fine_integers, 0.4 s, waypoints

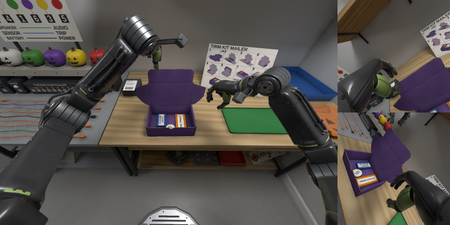R 521 -198 200, 16 7 -98, 80 58 17, 35, tips 15 22 124, 24 72 125, 6 73 125, -10 40 66, -21 39 59. L 612 50 337, 37 -1 -93, -93 3 -37, 30, tips 15 -24 124, 24 -69 125, 6 -69 125, -10 -40 66, -21 -39 60. Base. Head 0 46. Camera 104 -1 573, 69 1 -72, 1 -100 0
52063,-19793,20030,13777,26886,2057,3542,1503,2186,12398,2367,7192,12534,594,7264,12486,-985,4031,6649,-2147,3946,5910,61156,4967,33667,-19844,20435,-3956,2981,1497,-2431,12415,2354,-6904,12532,608,-6920,12514,-968,-4041,6603,-2134,-3921,5960,0,0,0,64,8036

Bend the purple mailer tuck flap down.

53213,-23583,24034,18385,23193,2909,3545,1519,2186,12404,2343,7187,12504,626,7269,12461,-987,4036,6667,-2074,3952,5932,62900,2091,32744,-20324,19927,-3733,2920,1507,-2401,12420,2352,-6962,12451,609,-6958,12434,-972,-4047,6681,-2096,-3846,5966,-25,-85,-5,48,8037
